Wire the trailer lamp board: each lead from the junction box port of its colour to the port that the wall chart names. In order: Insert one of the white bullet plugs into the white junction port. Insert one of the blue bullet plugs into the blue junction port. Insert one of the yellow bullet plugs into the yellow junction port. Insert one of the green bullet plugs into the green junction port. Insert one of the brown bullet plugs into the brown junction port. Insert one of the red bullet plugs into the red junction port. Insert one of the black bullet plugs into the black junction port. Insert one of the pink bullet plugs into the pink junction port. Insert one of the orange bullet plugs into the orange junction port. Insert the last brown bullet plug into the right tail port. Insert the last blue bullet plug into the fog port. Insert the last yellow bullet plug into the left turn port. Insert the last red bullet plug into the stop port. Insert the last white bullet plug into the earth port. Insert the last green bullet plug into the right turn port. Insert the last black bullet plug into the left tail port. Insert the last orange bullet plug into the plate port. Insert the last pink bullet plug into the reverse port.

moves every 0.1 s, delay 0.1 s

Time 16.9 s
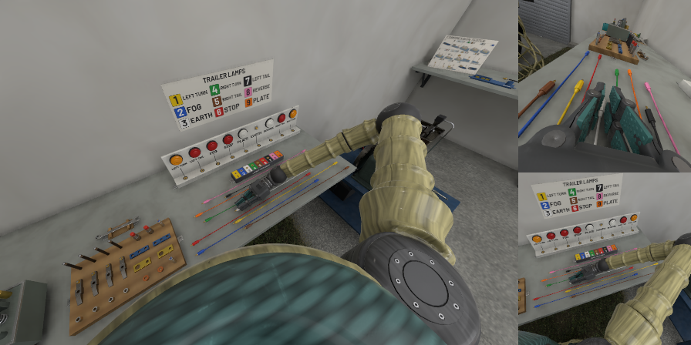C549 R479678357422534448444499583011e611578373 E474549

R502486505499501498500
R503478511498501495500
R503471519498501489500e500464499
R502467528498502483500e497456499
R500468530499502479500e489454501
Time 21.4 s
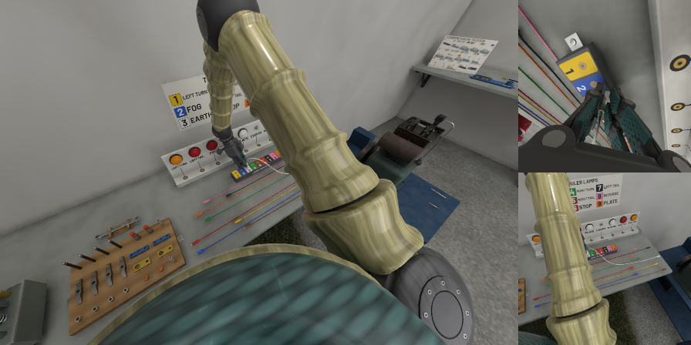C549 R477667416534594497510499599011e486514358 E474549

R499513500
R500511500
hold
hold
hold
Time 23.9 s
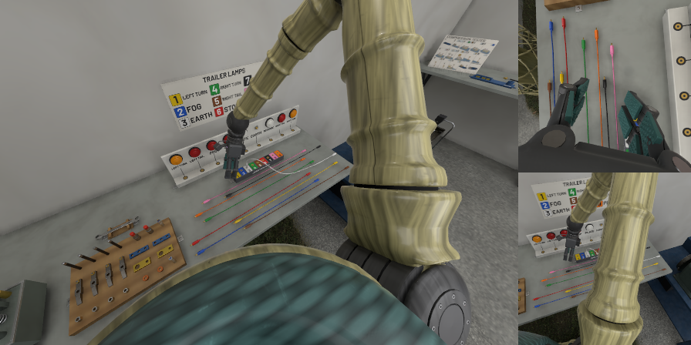C549 R466646380473592472473521594062e544497365 E474549

R490508450490496526500e560547524
R491509449489497526500e561558524
R490510448490498525500e563571523
R489511448492499523500e558579520
R489510449493499520500e543573515
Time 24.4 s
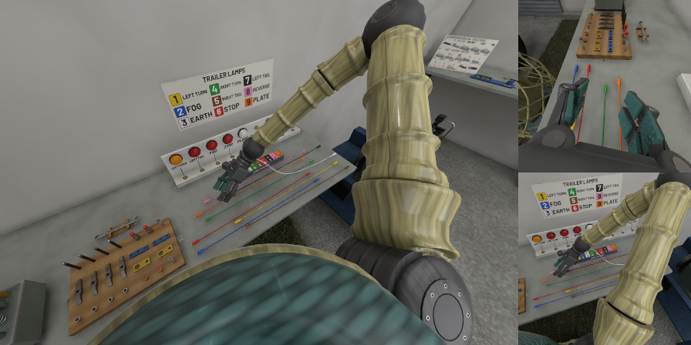C549 R461650355441568457458521589062e575522376 E474549

R489509450494499518500e528568511
R487509450496499516500e518562510
R486509448498498515500e508561509
R485512449499497513500e499562508
R485515454500497511500e496559507
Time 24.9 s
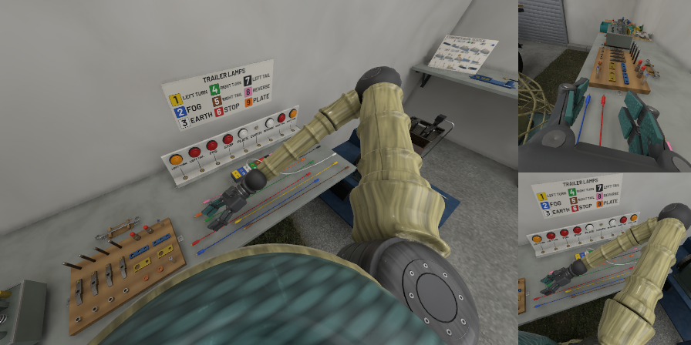C549 R453656325424541449449511585062e587556383 E474549

R486518462502498509500
R489522472503499507500
R492522482503500505500
R494517490
R497511495501501501500
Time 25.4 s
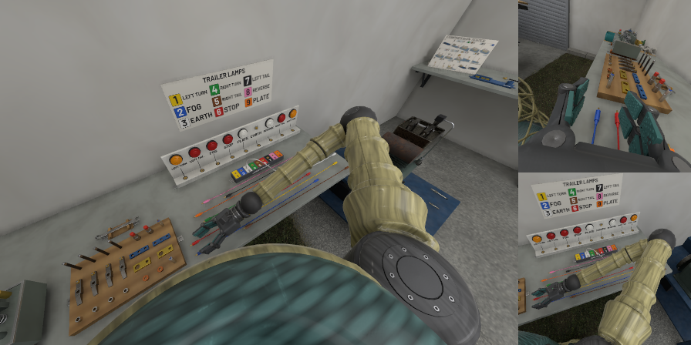C549 R447665310421534449446501584062e586586384 E474549

R498506498
hold
R500500500
hold
hold
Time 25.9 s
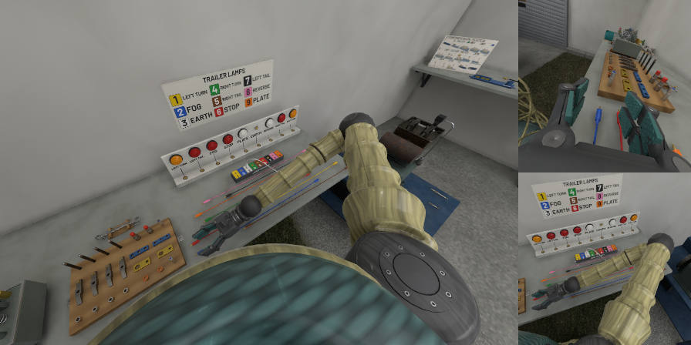C549 R446668308421534449446500584062e587592383 E474549

R499504500500499500460
R498509500500499500460
R496515499500499500460
R496518499500499500471
R497517499
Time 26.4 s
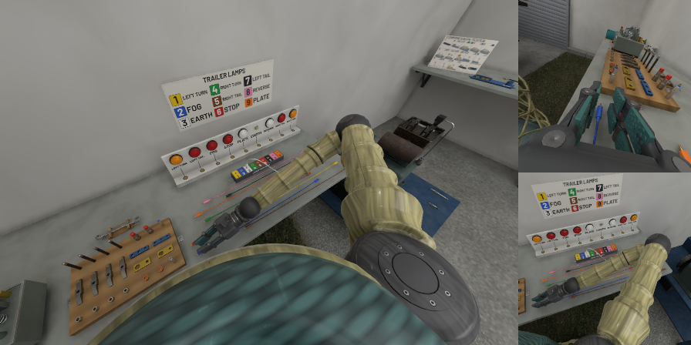C549 R445673308421533448445500584018e585594383 E474549

R498514499
R499509499
R500506500
hold
hold
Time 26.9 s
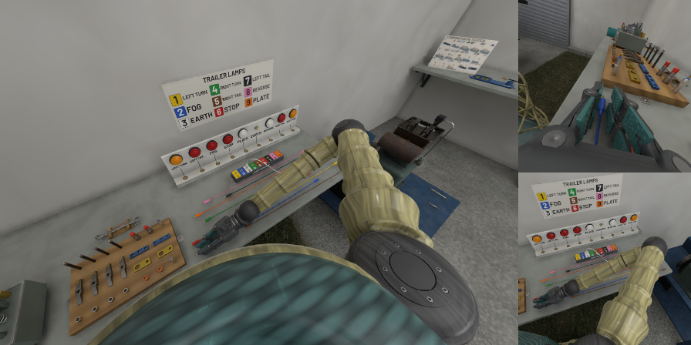C549 R444679308421533448445500583017e583599383 E474549

hold
hold
hold
R500501500
R500502500
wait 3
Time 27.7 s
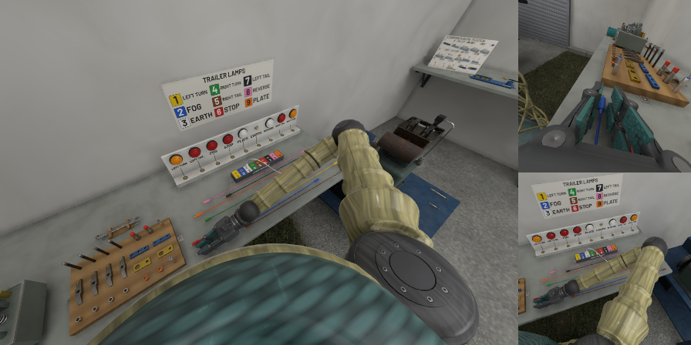C549 R445679308421533448445500583017e583599383 E474549

R498501499
R497501498500500500483
hold
hold
hold
R500500499
